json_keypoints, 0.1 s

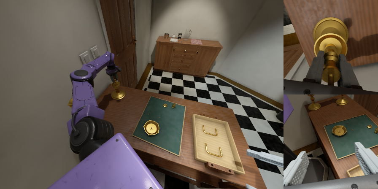R 373 -141 370, -13 83 -55, 97 21 9, 94. L 391 747 199, 0 0 -100, -99 -13 0, 29. Base. Head 48 46. Camera 104 59 734, 47 51 -72, 74 -67 0
{"right": {"points": [388.3, -240.7, 435.6, 317.3, -153.2, 365.2, 428.3, -129.5, 375.0]}, "left": {"points": [391.5, 746.8, 318.8, 367.1, 743.8, 198.8, 415.4, 750.0, 198.7]}, "base": [0.0, 0.0, 0.000], "head": [0.833, 0.807]}

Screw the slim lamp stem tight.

{"right": {"points": [388.4, -240.6, 435.6, 317.4, -153.2, 365.2, 428.5, -129.4, 374.9]}, "left": {"points": [391.6, 746.9, 318.6, 381.4, 745.7, 198.6, 401.3, 748.3, 198.6]}}
